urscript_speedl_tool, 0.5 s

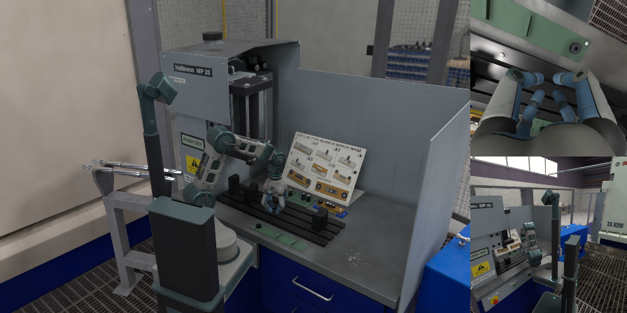R 149 961 1512, 0 100 1, -44 -1 90, 31, tips 0 -25 158, 25 0 157, 0 25 157, -25 0 158. Base. Camera 1034, -2 42 91, 100 4 0

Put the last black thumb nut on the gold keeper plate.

speedl(in_tool([0.139, 0.006, 0.025, 0.00, 0.01, -1.76]), a=5)
rq_move(206)
set_thumb([0.000, 0.000, 0.000])
set_index([0.000, 0.000, 0.000])
set_middle([0.000, 0.000, 0.000])
set_ring([0.000, 0.000, 0.000])
set_base([0.000, 0.000, 0.000])
